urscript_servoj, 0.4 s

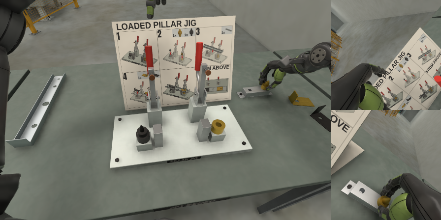R joints 91 43 -92 62 91 -49 1, 676 -286 48, 5 3 -100, 94 32 5, 20, tips 15 29 124, 24 64 125, 6 65 125, -10 43 56, -22 42 51. L joints 115 26 -72 76 -104 100 -133, 553 125 332, 0 0 -100, -100 0 0, 96, tips 15 12 123, 23 -106 124, 6 -106 125, -10 -40 66, -21 -39 60. Torso joints 330. Base. Head 11 47. Camera 103 14 447, 66 13 -74, 19 -98 0
servoj([1.5902, 0.7432, -1.6010, 1.0907, 1.5844, -0.8603, 0.0212]) # right
rq_move(201) # right
set_thumb([0.015, 0.029, 0.124]) # right
set_index([0.024, 0.064, 0.125]) # right
set_middle([0.006, 0.065, 0.125]) # right
set_ring([-0.010, 0.043, 0.056]) # right
set_little([-0.022, 0.042, 0.051]) # right
servoj([2.0063, 0.4541, -1.2505, 1.3339, -1.8120, 1.7424, -2.3135]) # left
rq_move(0) # left
set_thumb([0.015, 0.012, 0.123]) # left
set_index([0.023, -0.106, 0.124]) # left
set_middle([0.006, -0.106, 0.125]) # left
set_ring([-0.010, -0.040, 0.066]) # left
set_little([-0.021, -0.039, 0.060]) # left
set_torso([0.330])
set_base([0.000, 0.000, 0.0000])
set_head([0.1920, 0.8233])

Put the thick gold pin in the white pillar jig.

servoj([1.6927, 0.8040, -1.6446, 1.2903, 1.5329, -0.9145, 0.1900]) # right
rq_move(241) # right
set_thumb([0.016, 0.042, 0.120]) # right
set_index([0.023, 0.057, 0.123]) # right
set_middle([0.006, 0.056, 0.122]) # right
set_little([-0.021, 0.041, 0.051]) # right
servoj([2.0052, 0.4552, -1.2507, 1.3362, -1.8123, 1.7417, -2.3123]) # left
set_middle([0.005, -0.106, 0.125]) # left
set_base([0.000, 0.000, -0.0002])
